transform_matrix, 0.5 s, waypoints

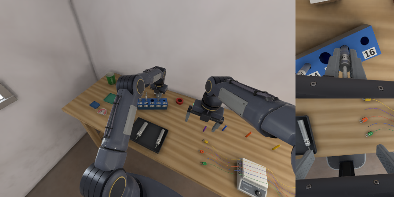R 445 -28 1058, 0 0 -100, 0 -100 0, 110. L 678 272 904, 12 0 -99, -4 -100 0, 15. Camera 47 39 1548, 63 33 -71, 46 -89 0
right matrix: 1.000 0.000 -0.002 0.445 0.000 -1.000 -0.002 -0.028 -0.002 0.002 -1.000 1.058; gripper: 0.110
left matrix: 0.992 -0.041 0.118 0.678 -0.041 -0.999 -0.004 0.272 0.118 -0.001 -0.993 0.904; gripper: 0.015

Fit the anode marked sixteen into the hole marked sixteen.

right matrix: 1.000 0.000 -0.001 0.445 0.000 -1.000 -0.001 -0.028 -0.001 0.001 -1.000 1.058
left matrix: 0.992 -0.041 0.119 0.684 -0.041 -0.999 -0.003 0.260 0.119 -0.002 -0.993 0.961; gripper: 0.000
